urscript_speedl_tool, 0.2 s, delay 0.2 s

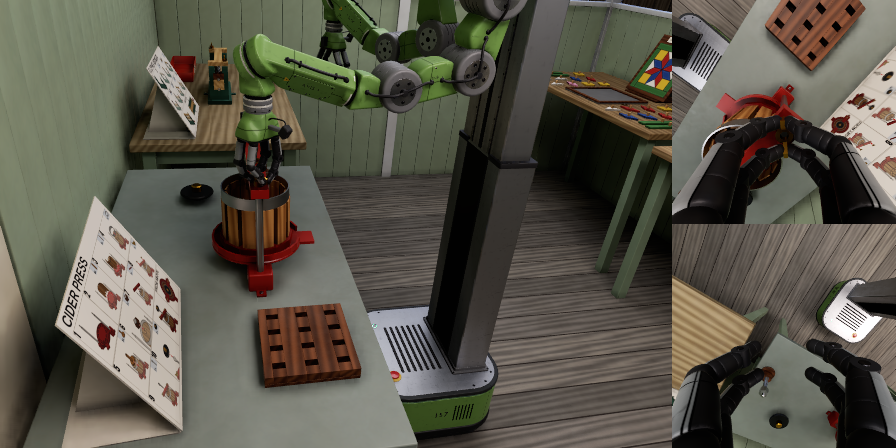R 9 428 1872, 0 100 0, 70 0 -71, 49, tips 18 -32 146, 18 33 146, -18 33 147, -18 -32 146. L -143 468 1048, 0 100 0, -64 0 -77, 0, tips 19 6 146, 18 -9 147, -18 -5 145, -18 10 146. Base. Camera 765, 3 48 88, 100 -6 0

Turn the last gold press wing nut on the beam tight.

speedl(in_tool([-0.236, -0.089, 0.147, 0.01, 0.00, -0.34]), a=5) # right
rq_move(181) # right
set_thumb([0.000, 0.009, 0.000]) # right
set_index([0.000, -0.005, 0.000]) # right
set_middle([0.000, -0.007, 0.000]) # right
set_ring([0.000, 0.006, 0.000]) # right
speedl(in_tool([0.003, 0.002, -0.074, 0.00, 0.00, 0.00]), a=5) # left
rq_move(252) # left
set_thumb([0.000, 0.006, -0.001]) # left
set_index([0.000, -0.007, -0.002]) # left
set_middle([0.000, -0.007, -0.002]) # left
set_ring([0.000, 0.012, -0.001]) # left
set_base([0.000, 0.000, 0.00])
